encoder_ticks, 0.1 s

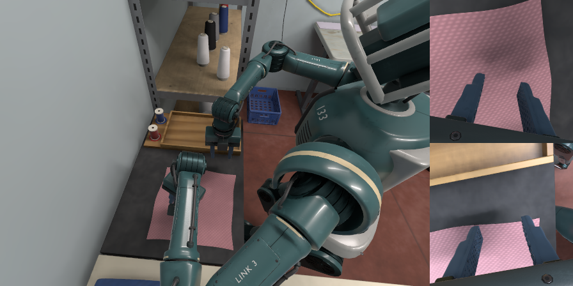R joints 90 -4 -97 93 -90 83 -30, 343 107 82, -1 -1 -100, -81 -58 2, 49. L joints 32 74 -42 134 62 -95 -29, 337 330 61, 14 16 -98, 98 14 16, 41. Torso joints 355. Base. Camera 107 496 686, 36 -53 -77, -79 -61 4
3069,2008,945,3101,1027,2998,1712,49,2414,2895,1566,3572,2757,963,1717,41,355,0,0,2048

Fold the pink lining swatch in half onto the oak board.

3035,1903,926,2938,1011,2979,1680,40,2312,3107,1574,3599,2885,1182,1827,41,355,0,0,2048
